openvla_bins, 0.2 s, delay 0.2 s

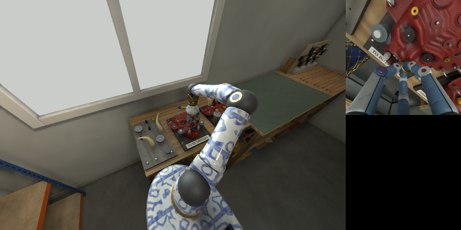R 136 49 842, 5 80 60, 72 -44 54, 0, tips 0 -7 148, 5 3 147, -6 4 147. Base. Camera 1612, 0 -69 -72

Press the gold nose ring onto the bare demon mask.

128 131 131 128 128 128 30 128 128 127 127 127 127 129 127 127 128 128 128
